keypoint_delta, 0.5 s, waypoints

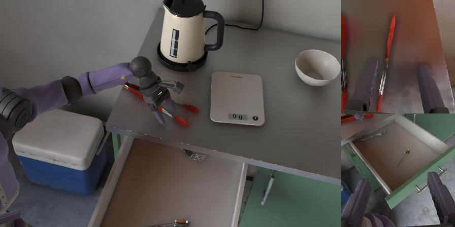R -263 827 385, 72 39 57, 64 -7 -77, 68. L 24 1050 874, 45 85 -26, -56 4 -83, 47. Camera 1994, 3 77 64, 100 -3 0

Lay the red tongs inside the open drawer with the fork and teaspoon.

R500500499500500501500500501 L491463520487501481508503517
